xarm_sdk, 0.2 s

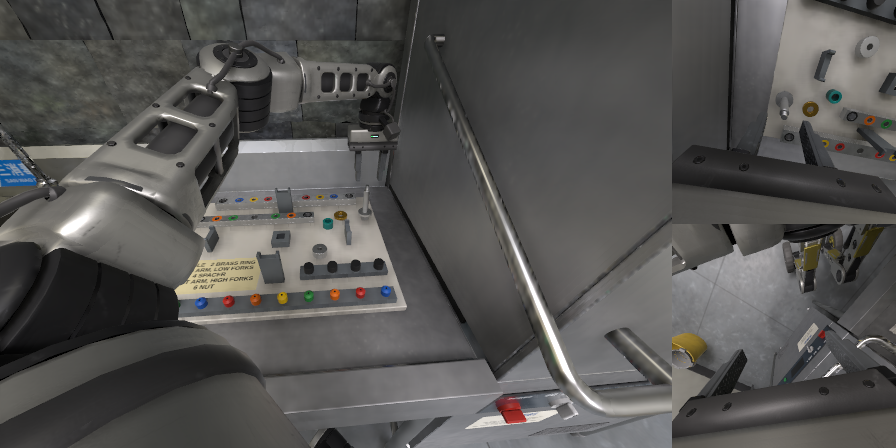R 210 -280 297, 0 0 -100, 0 100 0, 110. L 573 336 157, 0 0 -100, -70 72 0, 46. Base. Head 40 38. Camera 106 55 417, 60 51 -62, 64 -77 0
right.set_servo_cartesian([210.4, -280.3, 297.2, 180.0, 0.0, -180.0])
right.set_gripper_position(850)
left.set_servo_cartesian([573.3, 336.4, 156.5, -179.7, 0.0, -135.9])
left.set_gripper_position(356)
base.move(0.0, 0.0, 0.0)
head.move(40.1, 38.1)

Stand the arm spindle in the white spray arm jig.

right.set_servo_cartesian([210.0, -280.1, 297.3, 180.0, 0.0, -180.0])
left.set_servo_cartesian([572.9, 337.6, 151.3, -179.6, 0.3, -135.8])
head.move(39.9, 38.0)
